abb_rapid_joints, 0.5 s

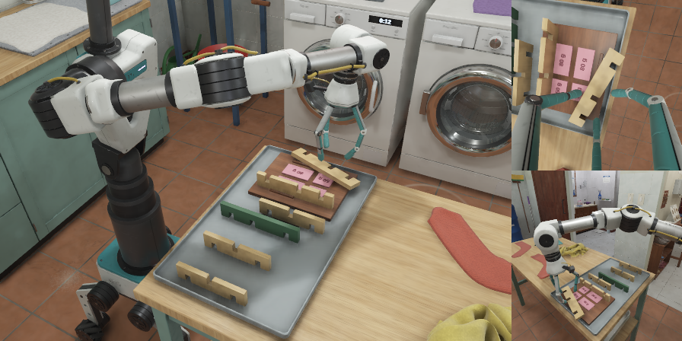R joints 116 -12 -110 52 -65 91 170, 571 187 75, -5 -14 -99, 35 93 -15, 68, tips 0 -41 199, 35 20 199, -35 20 199. Torso joints 218. Base. Camera 902 -824 857, -38 68 -62, 89 46 -4
MoveAbsJ [116.4,-11.6,-110.1,52.0,-64.6,90.8,169.5], vmax, fine, tool0;
g_MoveTo 67.8;
Set_thumb [0.0,-40.6,199.5];
Set_index [34.8,19.8,199.3];
Set_middle [-35.0,19.9,199.4];
Set_torso [217.7];
Set_base [0.0,0.0,0.0];

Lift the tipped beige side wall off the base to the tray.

MoveAbsJ [113.8,-10.6,-111.5,54.6,-66.3,87.4,170.9], vmax, fine, tool0;
g_MoveTo 68.3;
Set_thumb [0.0,-40.3,199.5];
Set_index [34.9,19.7,199.3];
Set_middle [-35.0,20.1,199.5];
